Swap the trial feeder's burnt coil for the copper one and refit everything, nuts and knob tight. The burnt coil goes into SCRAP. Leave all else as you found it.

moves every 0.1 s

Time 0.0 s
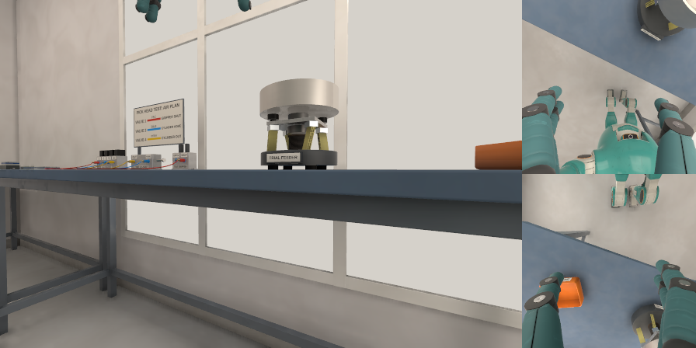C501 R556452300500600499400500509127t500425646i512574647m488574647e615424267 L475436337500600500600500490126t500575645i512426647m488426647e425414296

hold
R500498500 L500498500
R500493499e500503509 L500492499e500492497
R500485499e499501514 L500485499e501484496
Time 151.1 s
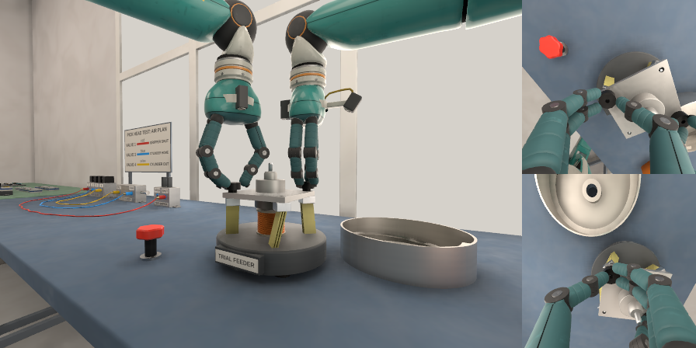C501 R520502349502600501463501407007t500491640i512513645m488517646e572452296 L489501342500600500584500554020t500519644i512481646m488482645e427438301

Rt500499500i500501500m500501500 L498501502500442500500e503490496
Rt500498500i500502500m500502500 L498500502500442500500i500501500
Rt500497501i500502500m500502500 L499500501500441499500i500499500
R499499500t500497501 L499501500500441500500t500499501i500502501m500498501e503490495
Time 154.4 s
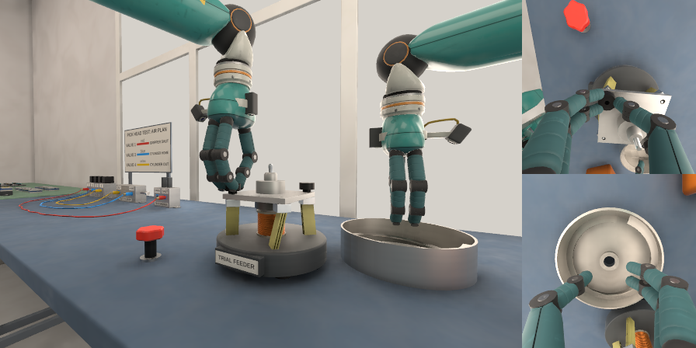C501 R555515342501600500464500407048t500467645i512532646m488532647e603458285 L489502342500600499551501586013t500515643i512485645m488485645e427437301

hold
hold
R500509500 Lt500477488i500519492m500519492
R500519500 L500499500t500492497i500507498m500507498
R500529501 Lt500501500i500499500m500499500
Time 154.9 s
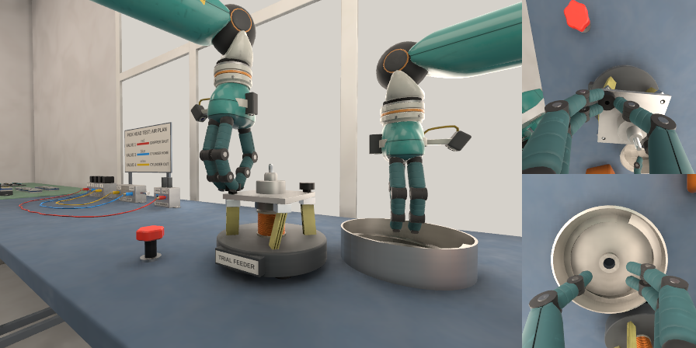C501 R555519342501600500464500407048t500467645i512532646m488532647e603460286 L489502342500600499551501586014t500515643i512485645m488485645e427437301

R500532501 Lt500502500i500498500m500498500
R500527501
R500518500t500504500i500496500m500496500 L499498500
R500509500t500507500i500493500m500493500 L499490500
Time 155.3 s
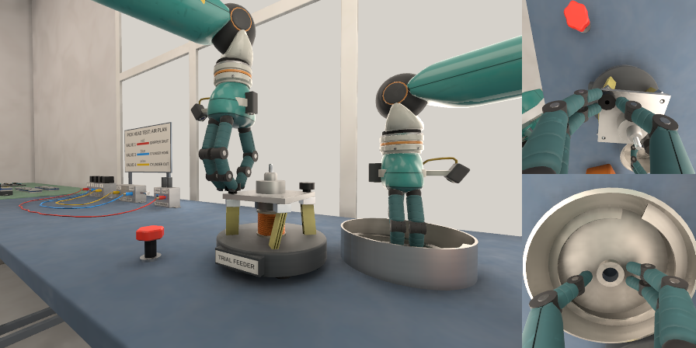C501 R555530343501600500464500407047t500468645i512532646m488531646e603466286 L488502342500600499551501586019t500518644i512483645m488482645e427436301

Rt500508498i500494499m500494499 L499480500500496500500t500503500i500496500m500496500
Rt500518495i500486497m500484497 L498475501500477500500t500512501i500488501m500488501
Rt500528488i500478493m500476493 L493477501500456500500i500488501
Rt500529488i500478493m500477493 L481489502500445500500t500510502i500490501e489485489
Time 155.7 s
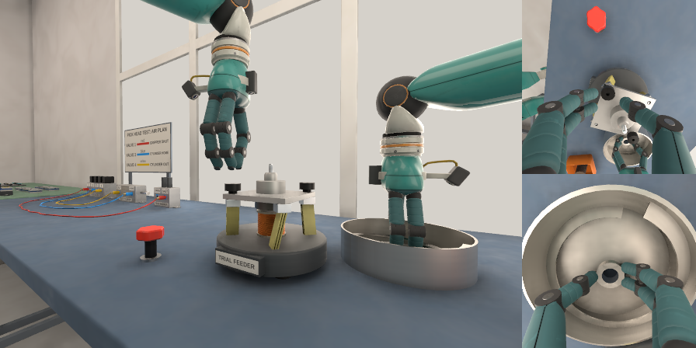C501 R555530343500600500464500407032t500476644i512525645m488524645e603466286 L488494342500600500530500595030t500524644i512477646m488476646e427432298

Rt500528487i500477493m500478493 L466504502500443500500t500505501m500495500e478489488
Rt500528487 L454519503500442500500t500503501e468497488
L447529503499442500500e464502488
L450534503499443500500i500499500e468506490
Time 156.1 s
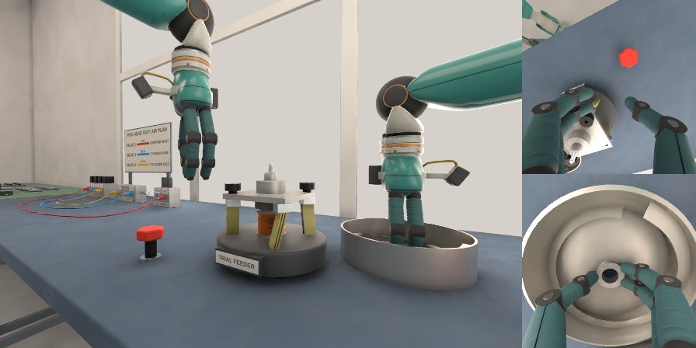C501 R555530343500600500464500407030t500477644i512523645m488523645e603466286 L472497343500600500448500586044t500531645i512470647m488470646e415430293

L458533502500443500500e476504491
L470527501500443500500
L481516501500446500500
L491508501500466500500
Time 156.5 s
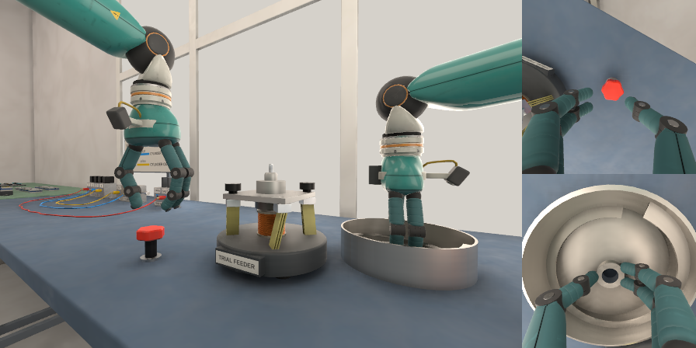C501 R555530343500600500464500407030t500477644i512523645m488523645e603466286 L455510343501600500400501510045t500532646i512469647m488469646e408431290

hold
L500500500500498500500
hold
hold
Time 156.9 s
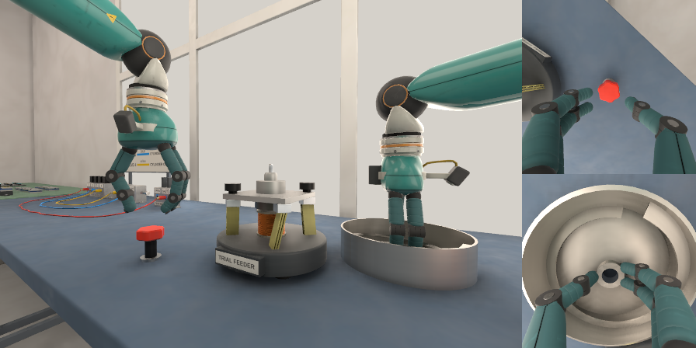C501 R555530343500600500464500407030t500477644i512523645m488523645e603466286 L455511343501600500400501498045t500532646i512469647m488469646e407431290

R500491500 L500512501
R499478500 L499523502
R494459501e496479500 L498527501
R489446500e492474501 L499522499t500496500i500504500m500503500
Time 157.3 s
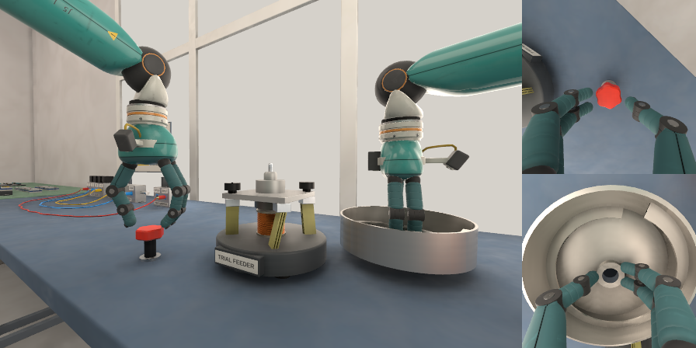C501 R554522342501600500464500407030t500477644i512524646m488523646e603462286 L454518344501600500400501498045t500532646i512469647m488469646e408434292

R485442500e487473503 L499513499t500495500i500510500m500510500
R482445501e483474504 L500505499t500495500i500506500
R477448501e478474506 Lt500495500i500505500m500504500
R472453501 L500501500t500498500i500501500m500499500
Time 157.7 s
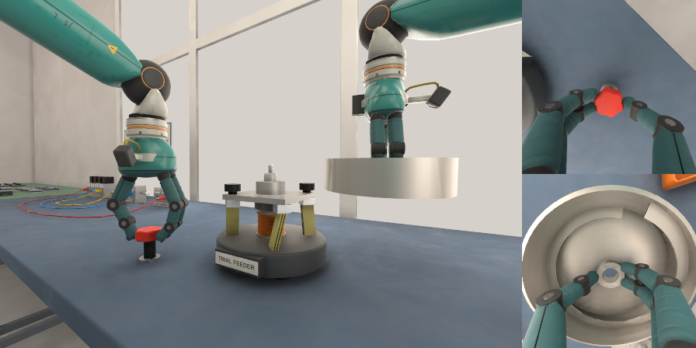C501 R547499343501600500464501407030t500477644i512524646m488524646e595451288 L454522343501600500400501498035t500528646i512476647m488476647e408435293

R462463502 Lt500487496i500509498m500508498
R453473503 Lt500476491i500518494m500518494
R447485503 Lt500475490i500519493m500520493
R446494503e454493510 Lt500478492i500518494m500519494
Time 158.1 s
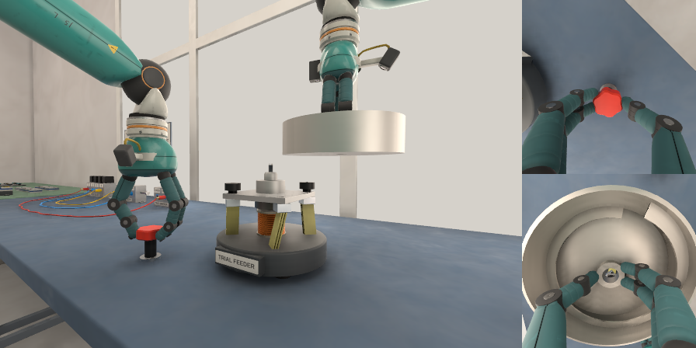C501 R528487344501600500464500407030t500477644i512524646m488524646e579446293 L454522344501600500400501498031t500524645i512477646m488476646e408435293

R446500503
R450503502
R461503501t500527488i500477491m500477492
R474501501
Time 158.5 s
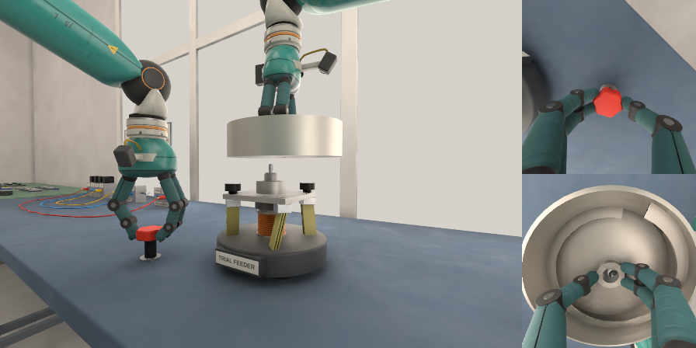C501 R507489345501600500464501407030t500477644i512524646m488524646e560446295 L454522344501600500400501498031t500525645i512477646m488476646e408435293

R487500501500500501500
hold
hold
hold
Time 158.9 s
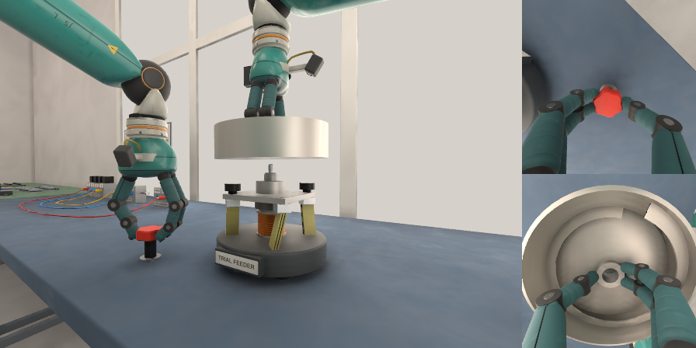C501 R504489345501600500464500407030t500477644i512524646m488523646e557446295 L454522344501600500400501498031t500525645i512477646m488476646e408435293

R500505500 L498492500
R500513500 L496482501
R500515500 L492468504
R501513500 L488457505
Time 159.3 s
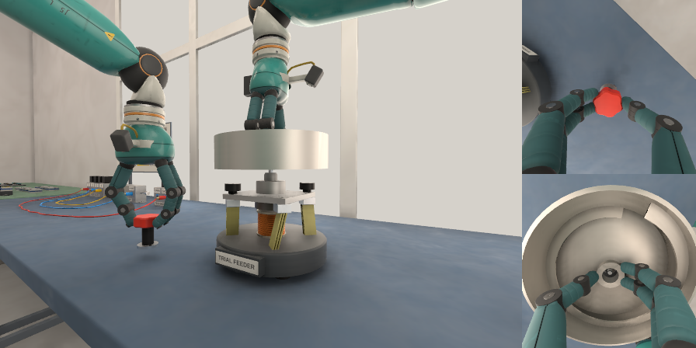C501 R504494345501600500464500407030t500477644i512524646m488523646e558449296 L452515344501600500400501498031t500525645i512477646m488476646e406433290

R500510500e502503501 L485448505
R500510500e502502501 L484446505500500501500e493490489
L486450505
L488459505t500477491i500519494m500519494
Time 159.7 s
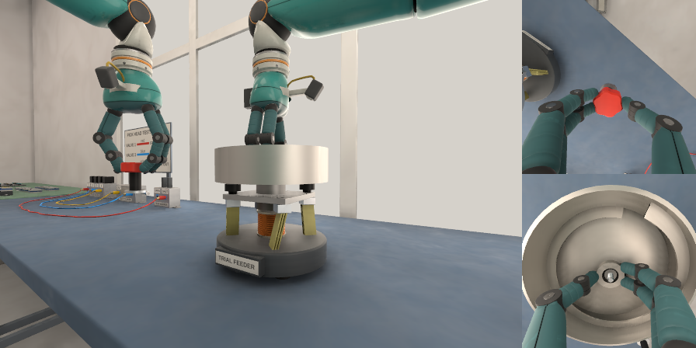C501 R504498345501600500464500407030t500477644i512524646m488523646e559450297 L447495346501600500400501499031t500525645i512477646m488476646e403428286

R500499500 L492469504t500478491i500518494
L495481502t500478492m500518494
L498491501
L499497500
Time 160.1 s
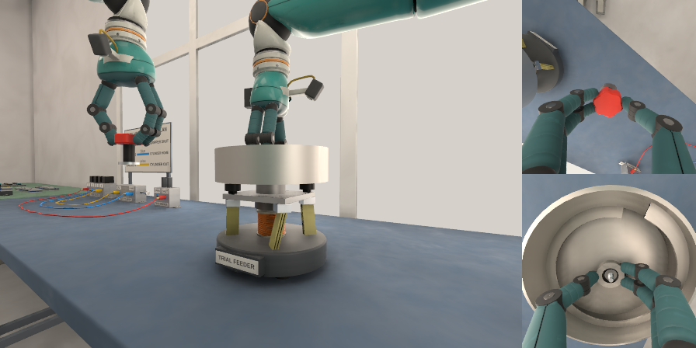C501 R504498345501600500464500407030t500477644i512524646m488523646e559450297 L444483348500600500400500499031t500525645i512477646m488476646e404426284

hold
hold
R500501499t500521492i500482494m500483494
R500500499t500507498i500494499m500494499
R500500500t500499500i500501500m500501500
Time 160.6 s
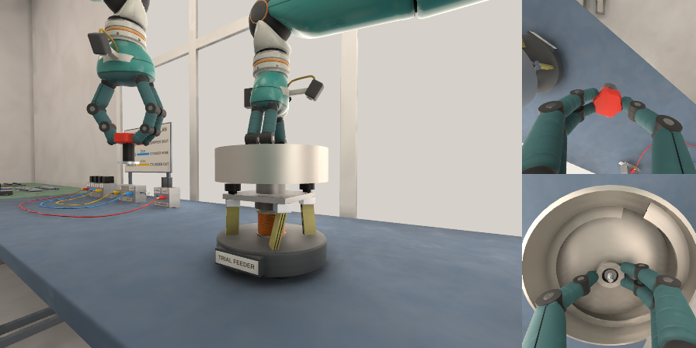C501 R504498345500600500464500407031t500476645i512524646m488523646e559450297 L443483347500600500400500499031t500525645i512477646m488476646e404426285

Rt500498500i500502500m500502500
Rt500498500i500503500m500504500
R500499500t500497500i500504500m500504500
R500490500t500494500i500506500m500507500
R500478500 L502499500
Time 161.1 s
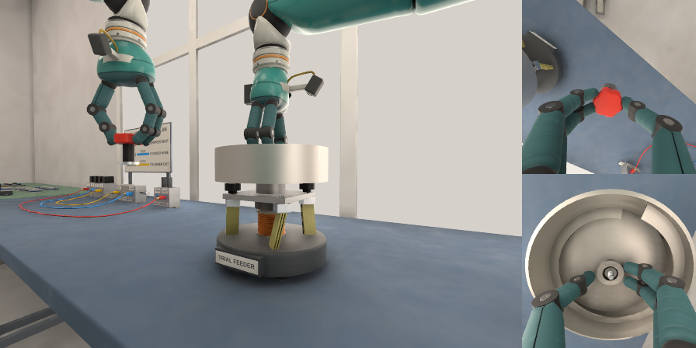C501 R504495345500600500464500407042t500470645i512529646m488529646e559450296 L443484347500600500400500499031t500525645i512477646m488476646e404426284

R500462499 L509497500500498500500
R501450499t500498501 L520495500500496500500
R508451498 L536491499500495500500
R516462497t500499501e502479492 L551488499500495499500
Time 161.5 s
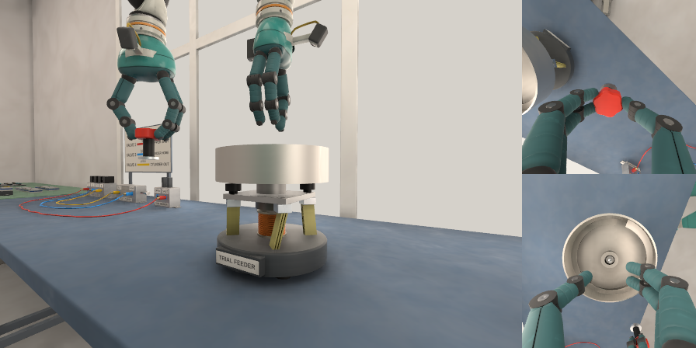C501 R505478345500600500464500407048t500467645i512532646m488532646e555441294 L452481348500600500400500494031t500525645i512477646m488476646e410425287

R532478496e525485494 L561486500500496500500
R545492494 L565486500500496500500
R558503493e558497492 L566489499500495500500
R564508492e562497486 L564493499500495499500
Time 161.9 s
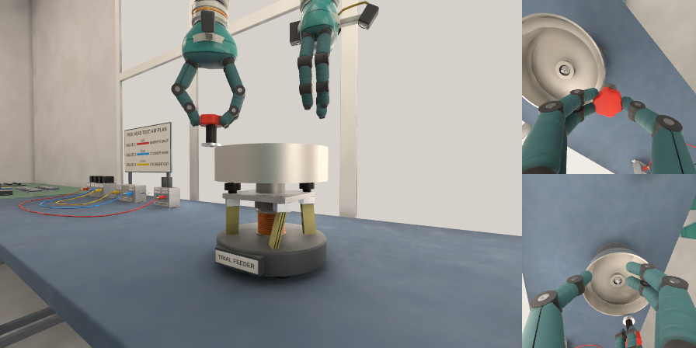C501 R523473343501600500464500407048t500467646i512532646m488532646e571437291 L478476348500600500401500487031t500525645i512477646m488476646e429422292

R566510491 L558496499500496499500
R564510490 L550498499500496500500
R559509492 L536501500500495500500
R552508493500500499500e538505480 L522503500500495499500
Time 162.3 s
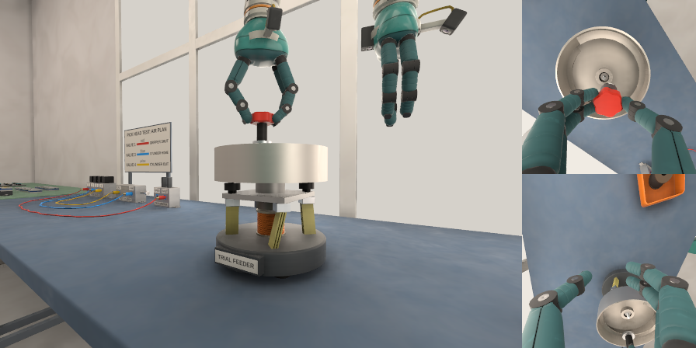C501 R553478339500600500464500407049t500467646i512532646m488532646e595440284 L501475348500600500402500479031t500525645i512477646m488476646e448424295

R538506494 L509502500
R524503496
R512502499
R504501500
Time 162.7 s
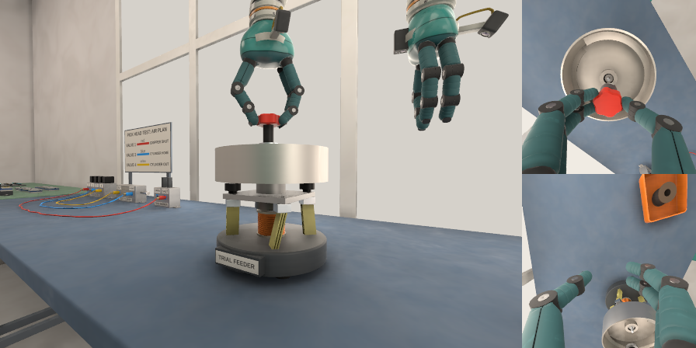C501 R562479338501600500464500407049t500467646i512532646m488532646e603441279 L502475348501600500402501478031t500525645i512477646m488476646e450424295

hold
hold
L502506494500493500500
L503513490500485500500
L502517491500482501500
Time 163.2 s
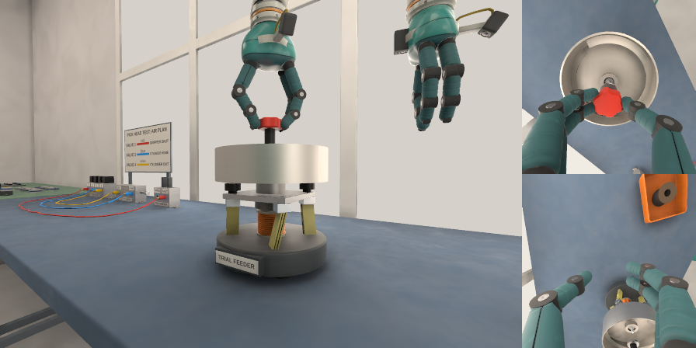C501 R562479338501600500464500407049t500467646i512532646m488532646e603441279 L503478346501600500405501468031t500525645i512477646m488476646e449423295

L501516495500483500500
L501514498500489500500e501498499
L500511500
L500506499
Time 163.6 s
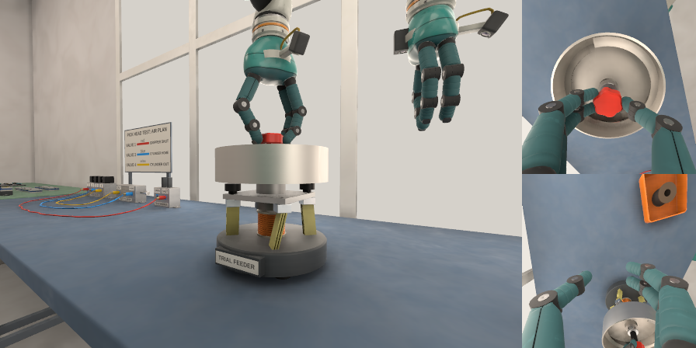C501 R562479338501600500464500407049t500467646i512532646m488532646e603441279 L503484344500600500412500453031t500525645i512477646m488476646e449423294

hold
L500500500t500477491i500519494m500520494
L500500500500500500500t500478492i500518494m500519494
L500500500500504500500t500480493i500516495m500517495
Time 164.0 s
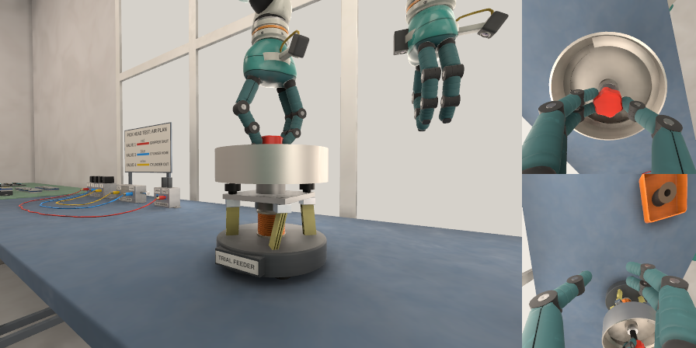C501 R562479338501600500464500407049t500467646i512532646m488532646e603441279 L503485344500600500412500453031t500525645i512477646m488476646e448423295

L499500500500525500500t500484495i500514496m500514496
L499500501500547500500t500486496i500512497m500512497
L499500501500558500500t500487496i500511497m500511497
L499500501500561500500t500488496i500510497m500510497
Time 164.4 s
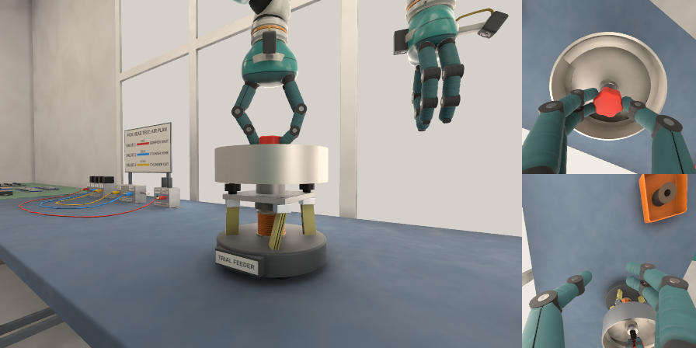C501 R562479338501600500464500407049t500467646i512532646m488532646e603441279 L503485345501600500402500519032t500525645i512477646m488476646e446426297

L500500501500561500500t500489497i500509498
L500500501500561500500t500490497m500509497
L500500501500561500500i500508498m500509498
L501501501500561500500
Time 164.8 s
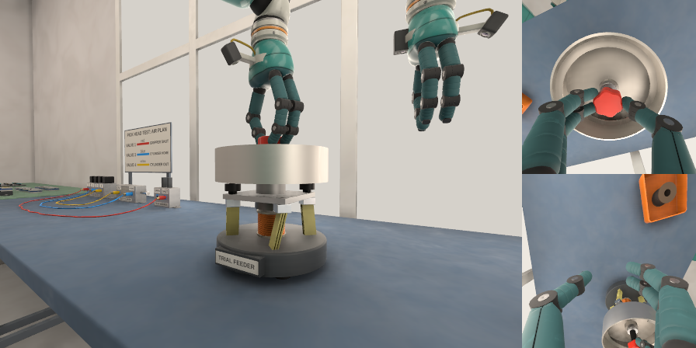C501 R562479338501600500464500407049t500467646i512532646m488532646e603441279 L503485345500600499454501589032t500525645i512477647m488476646e444431299

L501501501501561500500t500491498e499507504
L501501500501561500500t500490497
L501501500500561500500t500489497i500510497m500510497
L501501500500561500500t500490498i500508498m500509498
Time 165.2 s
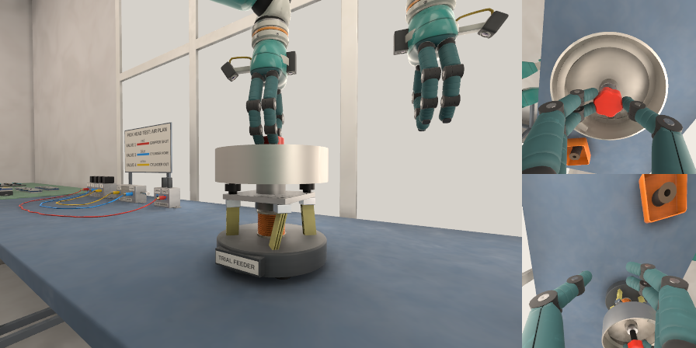C501 R562479338501600500464500407049t500467646i512532646m488532646e603441279 L503485345500600499540501592032t500526645i512477647m488476646e444434301

L501501499500561500500t500491498m500508498
L501500499500561500500t500490497
L501501499500561500500t500488496i500509497m500509497e501505503
L501501499500561500500t500487496i500510497m500510497
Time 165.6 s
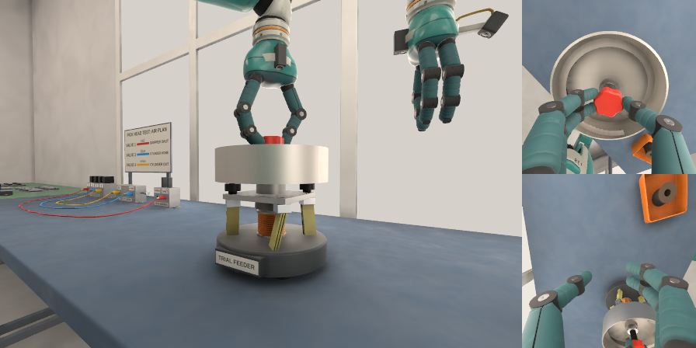C501 R562479338501600500464500407049t500467646i512532646m488532646e603441279 L504485345499600500597501526032t500526646i512477646m488476646e444437303

L501501498500561500500t500487496
L500501498500561500500
L500500498500561500500
L499500498500561500500
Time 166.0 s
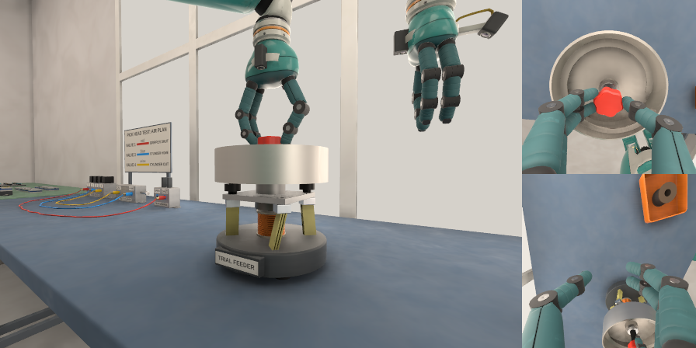C501 R562479338501600500464500407049t500467646i512532646m488532646e603441279 L504485345499600500581501441032t500526645i512477646m488476646e443440304

L499501498500561500500
L499501498500561500500
L498501498500561500500e498504502
L498500499500561500500t500490497i500508498m500508498
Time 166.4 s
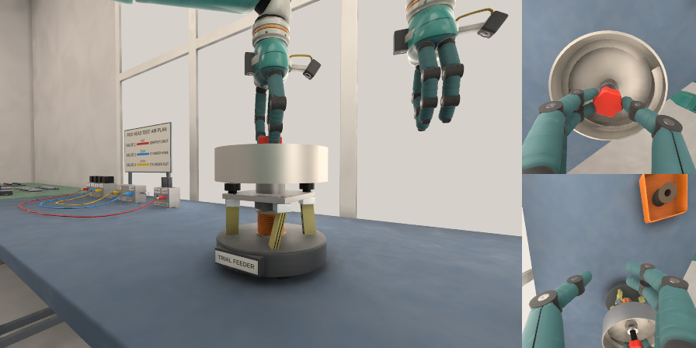C501 R562479338501600500464500407049t500467646i512532646m488532646e603440279 L504485344500600501504501400032t500525645i512477646m488476646e442443305

L498500499500561500500t500497499i500503499m500503499
L498501500500557500500t500501500i500499500m500499500
L498501500500534500500t500503500i500498500m500498500
L499500500500506500500t500504500i500497500m500497500
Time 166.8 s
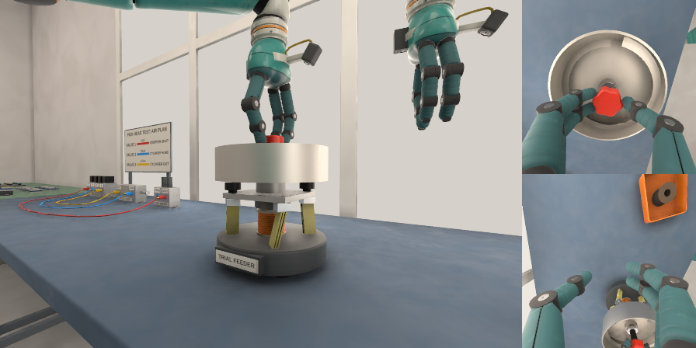C501 R562479338501600500464500407049t500467646i512532646m488532646e603441279 L503485345500600501444501417036t500527645i512474647m488474646e442445306

L500500500500475500500t500505500i500497500m500496500
L500500500500452500500i500495500m500495500e501492498
L501500500499441500500i500495500m500497500
L501500500499440500500i500497500
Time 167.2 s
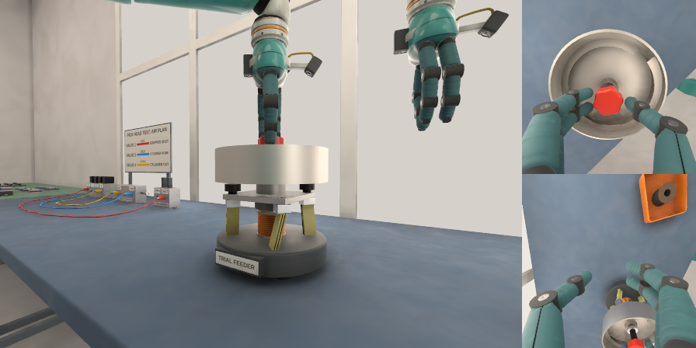C501 R562479338501600500464500407049t500467646i512532646m488532646e603441279 L503485344500600500510500400045t500531645i512469647m488470646e442443305

L501501500499440500500t500501500
L501499500500440500500
L501499500500439500500
L500500501500439501500e502491496
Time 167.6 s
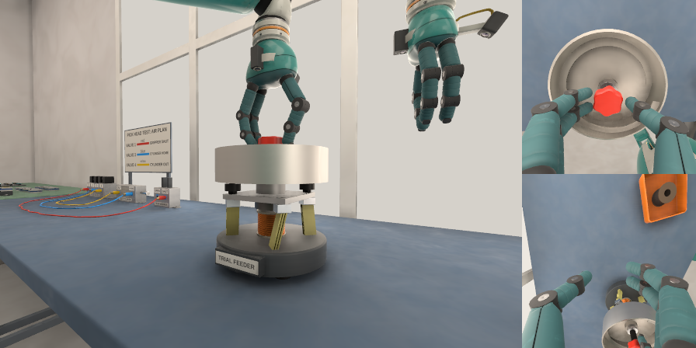C501 R562479338501600500464500407049t500467646i512532646m488532646e603441279 L504485344500600500583500445046t500532645i512469647m488469646e443441304

L500500501500439501500
L501500501500440500500
L500501500499440500500
L500500501500439500500
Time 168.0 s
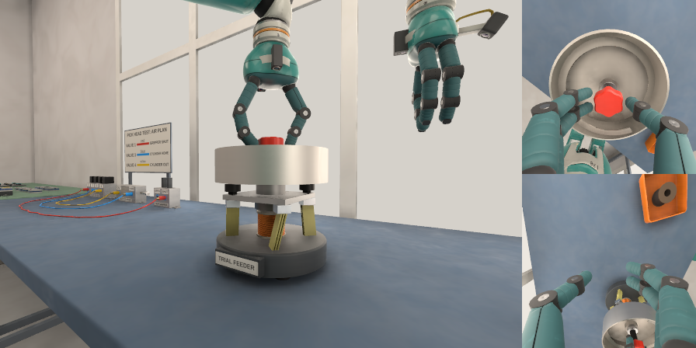C501 R562479338501600500464500407049t500467646i512532646m488532646e603441279 L504485345499600499595501530046t500532645i512469647m488469646e444438303

L500499501500440500500e500491495
L499500500500440500500
L499500500500439500500
L500500500500439500500
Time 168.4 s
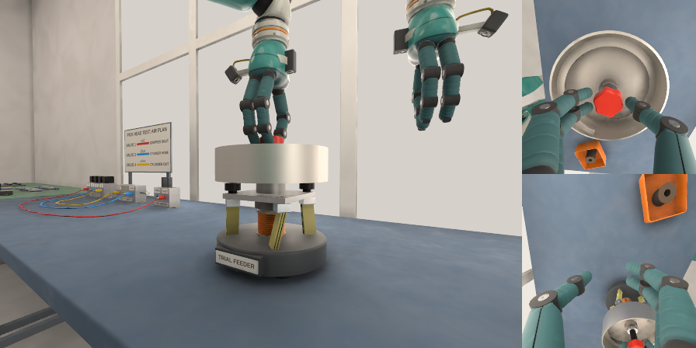C501 R562479338501600500464500407049t500467646i512532646m488532646e603441279 L503485345500600500536500593046t500532645i512469647m488469646e444435302

L500500500500440500500
L499500500500440500500
L499500500500440500500e502489494
L499500500499439500500
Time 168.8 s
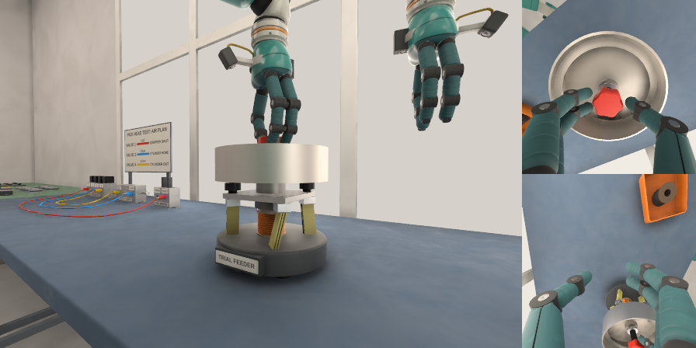C501 R562479338501600500464500407049t500467646i512532646m488532646e603441279 L503485345500600500460500592046t500532645i512469647m488469646e444431300

L500500499499439500500
L500500499500440500500t500496500i500505500m500504500
L500499499500440500500t500492500i500507500m500507500
L500500500500439500500t500496499i500503499m500503499
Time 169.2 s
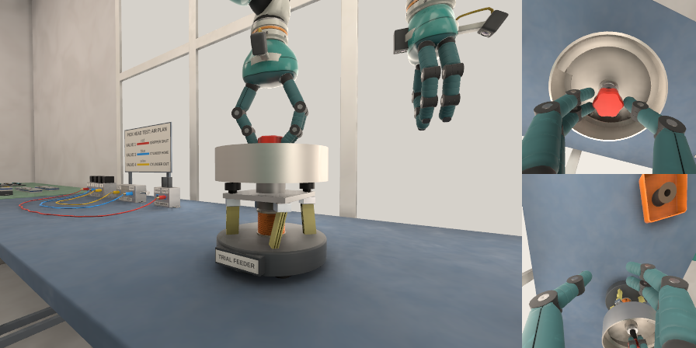C501 R562479338501600500464500407049t500467646i512532646m488532646e603441279 L503485345500600500401500516037t500528645i512473647m488473646e445427298

L500500500500439500500t500498500i500503500m500502500e506488492
L500500499500444500500i500505500m500499500
L500499499500465500500i500501500
L500500500500487500500t500495499i500503499m500504500
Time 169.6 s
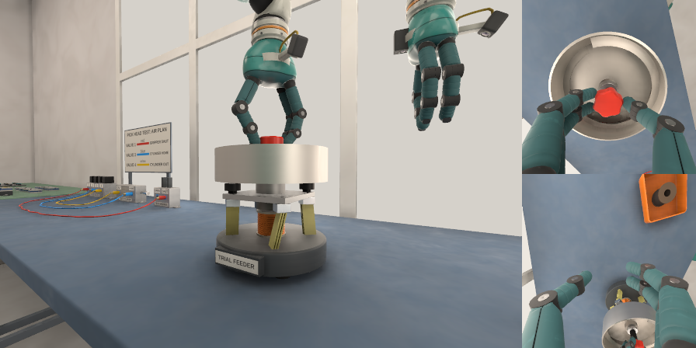C501 R562479338501600500464500407049t500467646i512532646m488532646e603441279 L503485345500600501412500453036t500527645i512475647m488473646e448423295

Lt500490497i500506498m500508498
L499500500500500500500t500494498i500504499m500505499
Lt500493498i500505499m500505499
L500500500500504500500
L500500501500525500500t500492498i500507498m500507498
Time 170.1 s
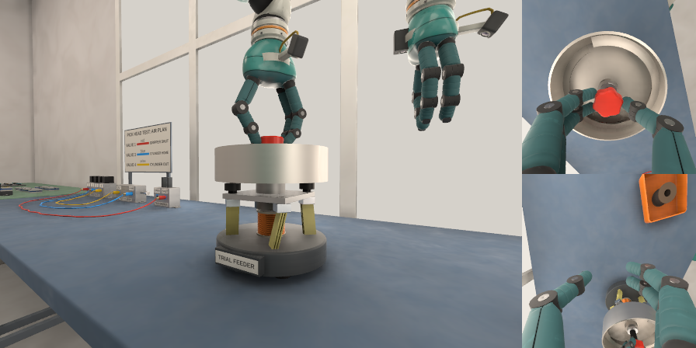C501 R562479338501600500464500407049t500467646i512532646m488532646e603441279 L503485344500600501411500454033t500525645i512475646m488474646e447423295

L499500501500547500500
L499500501500558500500
L500500501500561500500
L500500501500561500500
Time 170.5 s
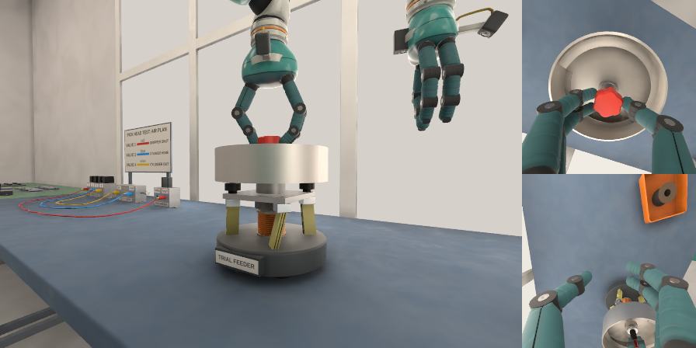C501 R562479338501600500464500407049t500467646i512532646m488532646e603441279 L503485345500600500402500519033t500525645i512476646m488475646e445428298

L500500501500561500500
L501500501500561500500
L501500501501561500500e500506504
L501500500501560500500
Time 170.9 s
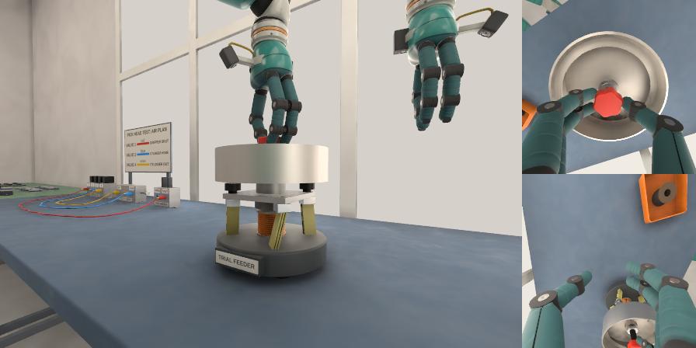C501 R562479338501600500464500407049t500467646i512532646m488532646e603441279 L503485345500600500464500593033t500525645i512476646m488475646e444432300

L501500500500561500500t500491498m500507499
L501500500500561500500t500492498m500506499
L501500499500561500500i500506499
L501500499500561500500
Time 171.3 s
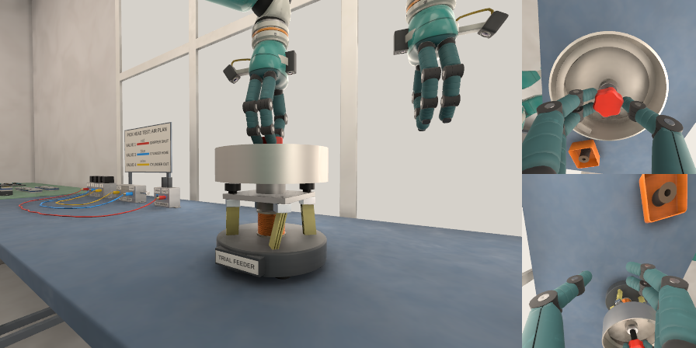C501 R562479338501600500464500407049t500467646i512532646m488532646e603441279 L503485345500600500550500587033t500525645i512476646m488475646e444435302

L501500499500561500500
L501500499500561500500t500491498
L500500498500561500500t500492498e499505502
L500501498500561500500t500490497i500507498m500507498
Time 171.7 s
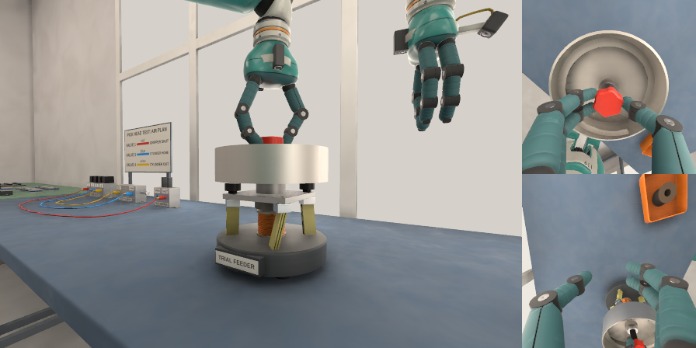C501 R562479338501600500464500407049t500467646i512532646m488532646e603441279 L504485345499600500599501515033t500525645i512476646m488475646e444438303

L500500498500561500500t500489497i500508498m500508498
L499500498500561500500t500488497i500509498m500509498
L499501499500561500500
L499500499500561500500e498503501
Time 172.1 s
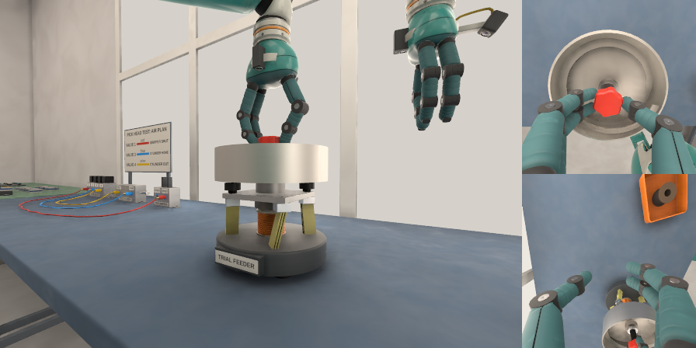C501 R562479338501600500464500407049t500467646i512532646m488532646e603441279 L504485345499600500573501432032t500525645i512476646m488475646e443441304

L498500499500561500500t500488496
L498501499500561500500
L498501500500561500500t500491497i500507498m500507498
L498500500500561500500t500497499i500503499m500503499
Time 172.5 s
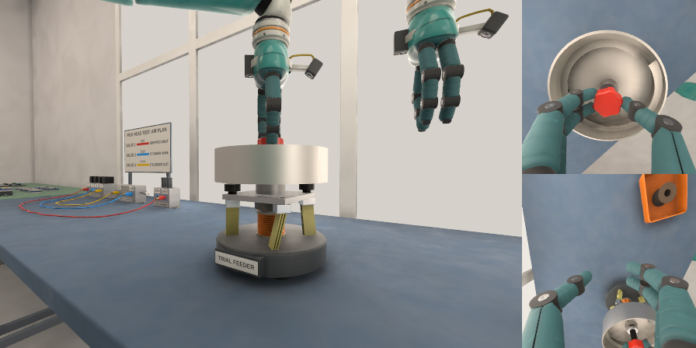C501 R562479338501600500464500407049t500467646i512532646m488532646e603441279 L504485344500600501492501400032t500525645i512476647m488475646e442444305

L498500500500556500500t500501500i500499500m500499500
L498501500500534500500t500502500i500498500m500498500
L499501500500506500500t500504500i500497500m500497500
L500500500500475500500t500505500i500496500m500496500
